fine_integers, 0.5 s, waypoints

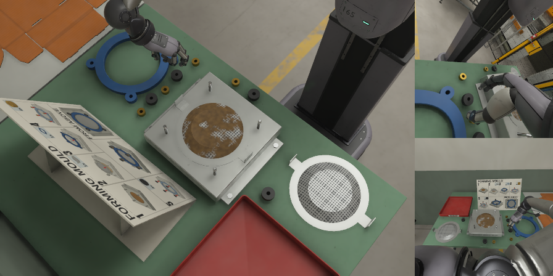R 401 -337 83, 1 -4 -100, -53 85 -4, 54, tips 12 6 104, 20 73 105, 5 73 105, -8 34 55. Base. Camera 768 176 991, -27 -29 -92, -68 74 -3
40082,-33716,8321,8615,-30200,677,5439,1234,559,10412,1966,7260,10534,547,7257,10500,-836,3396,5512,0,0,0

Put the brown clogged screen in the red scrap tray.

45717,-25811,11821,2135,-31365,230,5511,1222,579,10412,1961,7319,10533,548,7316,10500,-833,3399,5461,-10,10,0
